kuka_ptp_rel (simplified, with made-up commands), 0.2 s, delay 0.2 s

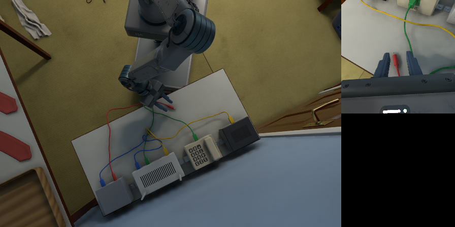R joints -37 52 -50 134 -73 -82 -160, 476 111 914, 30 69 -66, 92 -40 1, 33. Torso joints 572. Camera 629 155 1938, -12 -2 -99, -15 99 0

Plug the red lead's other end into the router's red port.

; hold
